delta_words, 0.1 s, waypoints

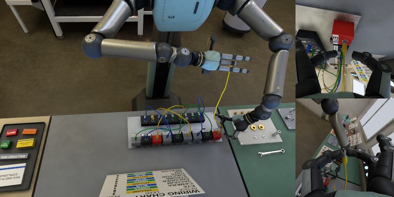R 387 526 551, 98 17 9, 18 -63 -75, 6, tips 0 -14 128, 23 77 145, 0 9 130, -23 86 142. L 487 953 434, -58 81 -9, 17 1 -99, 30, tips 0 24 129, 23 -98 133, 0 -23 131, -23 -102 129. Base. Camera 1049, 4 83 56, 100 -5 0

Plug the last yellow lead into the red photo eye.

R up 1 tipaway 1 close 6t500515491i500500500m500475481r500502498 L right 36 up 45 near 10 tipaway 0 open 3t500502500i500495495m500499500r500501500 B500500500
